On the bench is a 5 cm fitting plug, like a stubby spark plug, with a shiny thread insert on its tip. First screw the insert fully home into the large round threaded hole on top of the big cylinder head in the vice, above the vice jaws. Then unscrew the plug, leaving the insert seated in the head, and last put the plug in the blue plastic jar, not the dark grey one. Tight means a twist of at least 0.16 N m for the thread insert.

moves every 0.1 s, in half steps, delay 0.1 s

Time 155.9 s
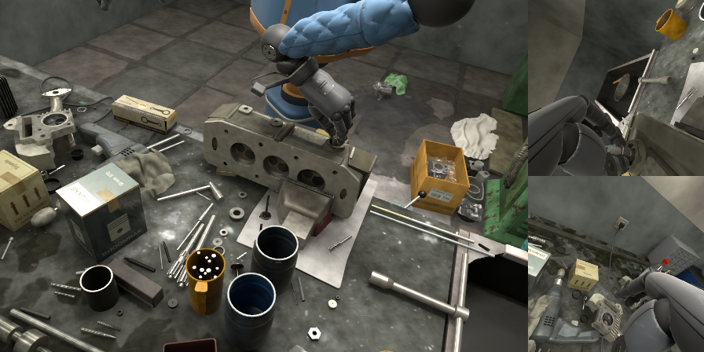C543 R437571447500600500413500450096t517487622i529606623m506607625r482607621e439508535 L546618411544589513436521574001t517465623i525439625m506455563r486458557e563538391

L501496502498490501500t500502500i500499500
L501498502498482501500t500502500i500499499
L503498501500468500500t500503499i500499499
L504498499500442500500t500503500i500498499
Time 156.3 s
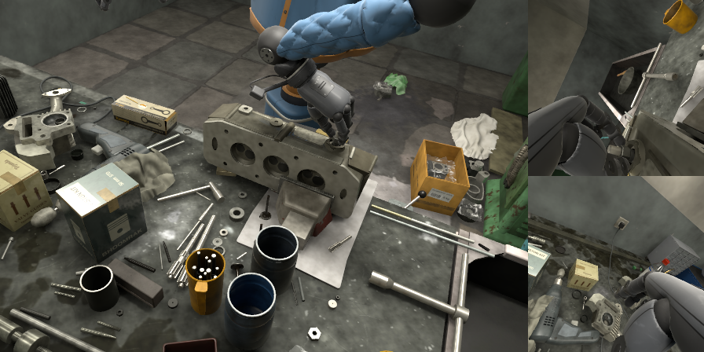C543 R437571447500600500413500450096t517487622i529606623m506607625r482607621e439508535 L546618411542589517428521566005t517467623i525436625m506455563r486458557e564538391

L503498497500418500500
L503496497500410500500t500502500i500499500m500501502r500501502
L504496499500408500500t500502500i500501500m500501504r500501504
L504498501501408502500m500501506r500501505
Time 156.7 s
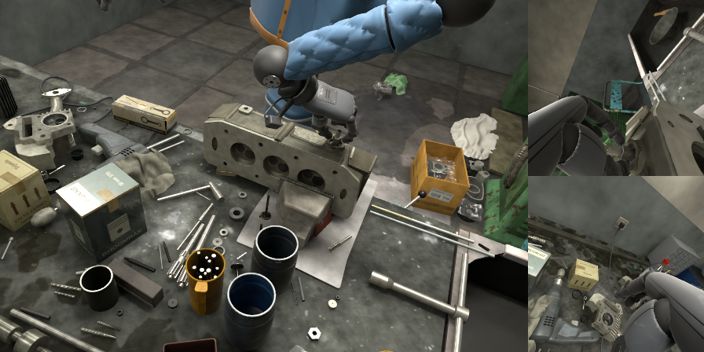C543 R437571447500600500413500450096t517487622i529606623m506607625r482607621e439508535 L546618411525589539403521512009t517470623i525435625m506455564r487458557e570538391

L506496500501408502500t500501501m500500506r500501506
L506496500500410500500t500501501m500500505
L506496500500410500500m500500504r500501504
L507496502500408500500m500500504
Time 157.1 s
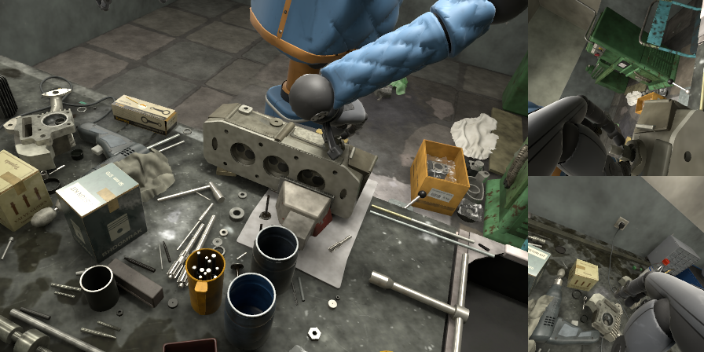C543 R438571447500600500413500450096t517487622i529606623m506607625r482607621e439508535 L546618410493589545419521446009t517472623i525436624m506456571r487459564e584536393

L508498504500408500500r500500502
L506498504501410502500
L506496506499410503500
Re501500497 L507496508500408500500e580468543
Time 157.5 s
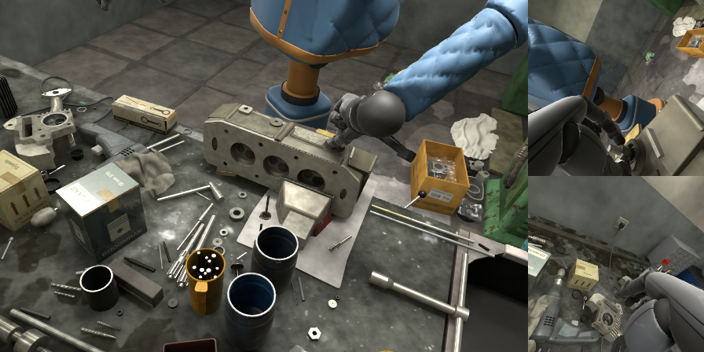C543 R438571447500600500413500450096t517487622i529606623m506607625r482607621e439508535 L546618410465589529474521406010t517472624i525436625m506456575r487460566e601531398

L505496509501408502500e578470550
L503496509499410503500e573472555
L504496511500410500500e568476559
L502498512501408502500e569486568
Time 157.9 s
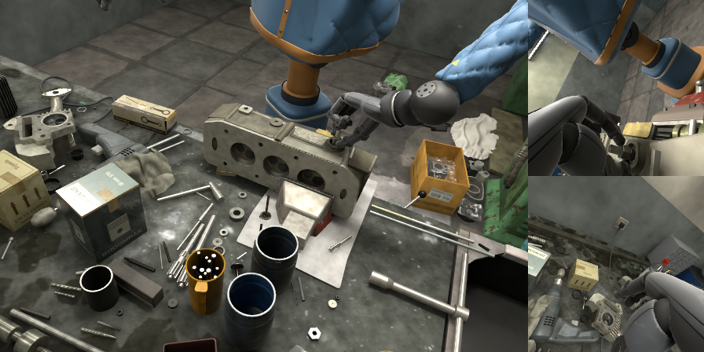C543 R438571447500600500413500450096t517487622i529606623m506607625r482607621e439507535 L546618409455589499543521412010t517472624i525435625m506456575r487460566e618524409

L499498511499414503500e563500569
L499496511498438501500e547514558
L499496509500464500500e530514539
L498496507501484502500e511506515
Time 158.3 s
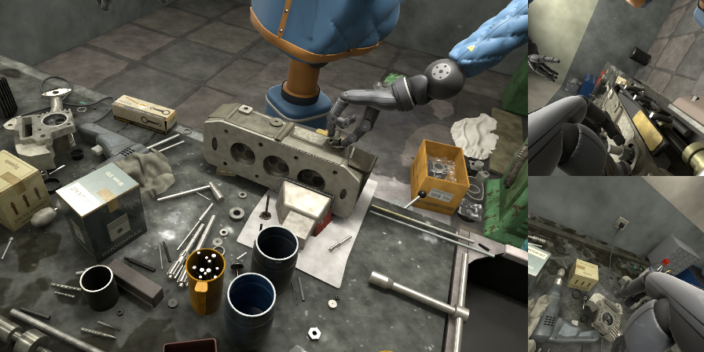C543 R438571447500600500413500450096t517487622i529606623m506607625r482607621e439507535 L547618410463589475583520449010t517472624i525436625m506456575r487460566e632523423

L499498504
L501498504
hold
Lt500497500i500501500
Lt500495500i500504500
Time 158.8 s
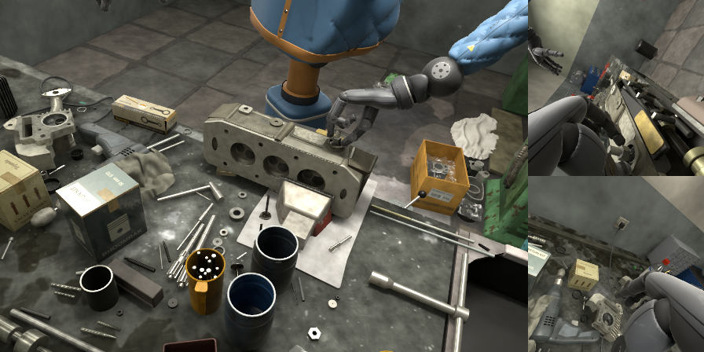C543 R438571447500600500413500450096t517487622i529606623m506607625r482607621e439507535 L547618410463589474585521452010t517472624i525436625m506456575r487460566e633523426

L499500503
Lt500501500i500504500
Lt501495499i500502499
Lt502484495i499513495m500500498r500500499
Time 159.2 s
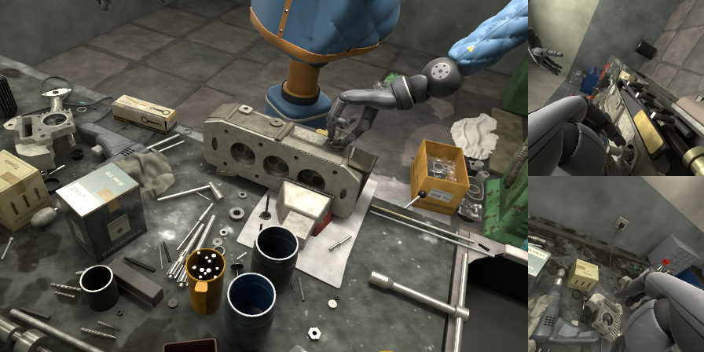C543 R438571447500600500413500450096t517487622i529606623m506607625r482607621e439507535 L547618410463589474585521452007t516471624i525439625m506456575r487460566e633524425

Lt504470488i498524488m500500497r500500497
Lt505461482i497533482
Lm500500497r500500497
Lt506461482i497532482m500500497r500500497
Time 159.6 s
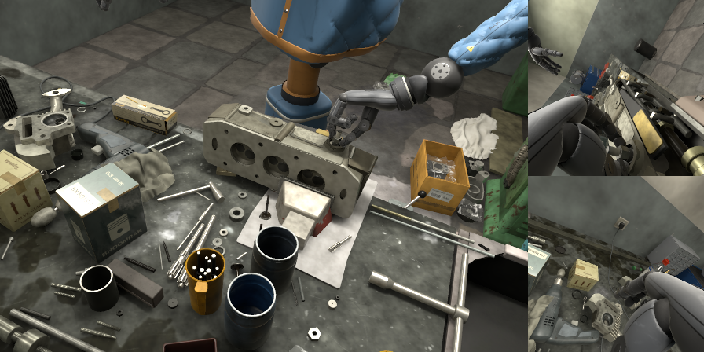C543 R438571447500600500413500450096t517487622i529606623m506607625r482607621e439507535 L547618410463589474585521452005t515470624i525441624m506456572r487460564e633524425

L501496502498502501500t507461481m500500497
L501496502498506501500m500500497r500500497
L501496502501510502500t507461481m500500497r500500497
L500496500501520502500m500500497
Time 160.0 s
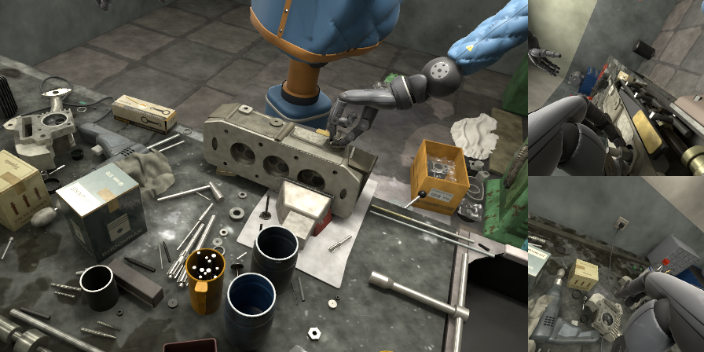C543 R437571447500600500413500450096t517487622i529606623m506607625r482607621e439507535 L547618410463589474584520450004t515469624i525442624m506456568r487460560e633523425

L500496500501530502500m500500497r500499498
L499496498501542502500m500500497r500499498
L497496499499550503500
L497498497499560503500i497532481m500499498r500499499e457508453
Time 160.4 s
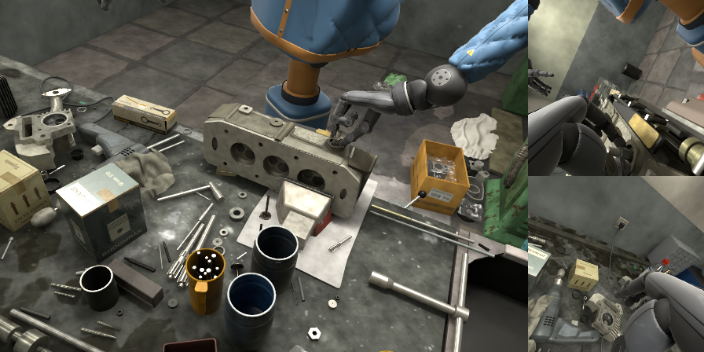C543 R438571447500600500413500450096t517487622i529606623m506607625r482607621e439507535 L547618410458589484570520431005t518469624i525440624m506456564r487459557e628521419

L495498497501570502500m500499499r500499499
L485496494501562502500t505464483i498527484
L484498495501534502500t504472486i498524486
Lt504472486i498524486m500500501
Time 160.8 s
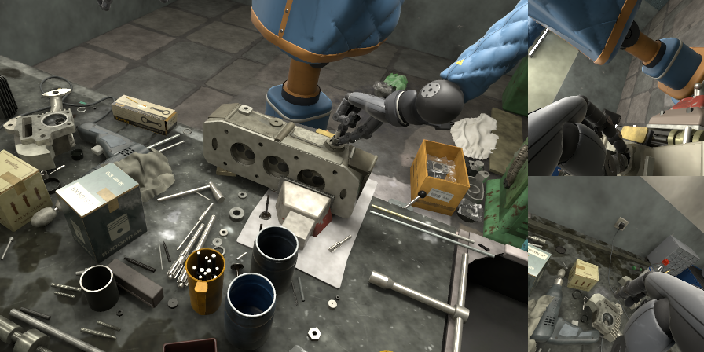C543 R438571447500600500413500450096t517487622i529606623m506607625r482607621e439507535 L549618410456589504535521409000t517462622i524446622m506455563r486458556e619522410

Lt505471486i498525485
L499496504500500500500t505471485
Lt505470484i498526484
L492496503t505470484i498527483m500500499
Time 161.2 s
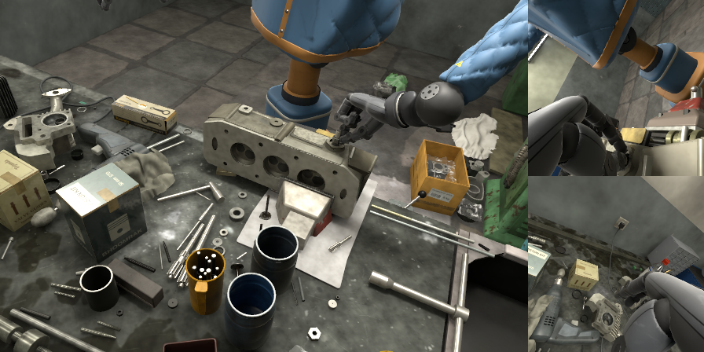C543 R438571447500600500413500450096t517487622i529606623m506607625r482607621e439507535 L549618410456590504533521408000t517459621i524451620m506455564r486458556e618523409

Lt505471485i498522487
hold
L499496504500500500500t506471485i498521486
Lt506469484i498522485
